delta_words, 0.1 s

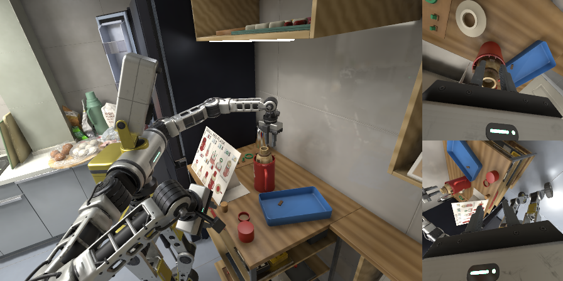R -59 463 442, 27 81 52, -37 59 -72, 42. L 243 555 984, 0 100 0, 63 0 -78, 31. Base. Camera 1630, -5 46 89, 99 12 0

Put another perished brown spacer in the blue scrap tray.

L down 10 B500500500
